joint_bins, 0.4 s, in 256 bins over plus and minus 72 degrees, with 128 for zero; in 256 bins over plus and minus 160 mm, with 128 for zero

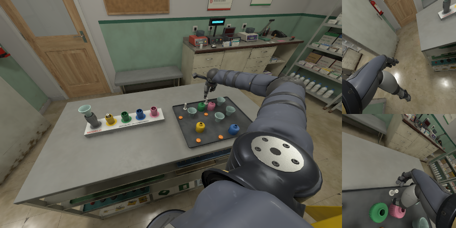R joints 81 84 -96 77 58 -56 66, 483 -693 93, 0 1 -100, 51 -86 -1, 40, tips 15 19 124, 23 75 125, 7 74 125, -10 40 66, -22 39 60. L joints -30 67 72 119 84 -97 7, 349 505 295, 0 0 -100, -100 0 0, 96, tips 15 12 123, 21 -106 124, 4 -106 125, -13 -107 122, -28 -104 102. Torso joints 737. Base. Head -41 45. Camera 112 -53 591, 54 -46 -70, -65 -76 0

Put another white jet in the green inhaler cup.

126 129 128 124 130 133 126 107 128 128 128 128 128 128 128 128 128 128 128 128 128 128 128 128 128 128 128 128 128 128 255 128 128 128 128 128 128 128 128 128 128 128 128 128 128 128 128 128 128 128 128 128
